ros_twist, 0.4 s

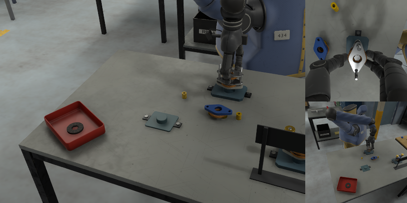R 469 -410 80, 0 1 -100, -81 58 0, 46, tips 0 -34 177, 15 36 179, -15 35 179. Base. Camera 1474 -818 773, -80 10 -59, 19 98 -8

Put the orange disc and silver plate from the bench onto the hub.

twist: {linear: {x: 0.001, y: 0.000, z: -0.042}, angular: {x: 0.00, y: 0.00, z: 0.00}}
gripper: {position: 0.032}
thumb: {thumb_x: 0.000, thumb_y: 0.000, thumb_z: 0.000}
index: {index_x: 0.000, index_y: 0.000, index_z: 0.000}
middle: {middle_x: 0.000, middle_y: 0.000, middle_z: 0.000}
cmd_vel: {linear: {x: 0.000, y: 0.000}, angular: {z: 0.000}}
